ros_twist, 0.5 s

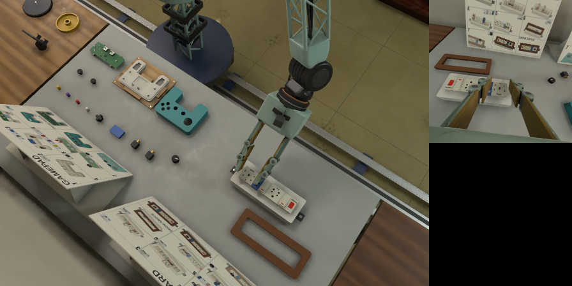R 774 -575 89, -1 -71 -71, -100 2 0, 54. Base. Camera 925 -902 1124, -26 30 -92, 80 60 -3

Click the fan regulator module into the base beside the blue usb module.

twist: {linear: {x: 0.000, y: 0.000, z: 0.002}, angular: {x: 0.00, y: 0.00, z: 0.00}}
gripper: {position: 0.020}
cmd_vel: {linear: {x: 0.000, y: 0.000}, angular: {z: 0.000}}
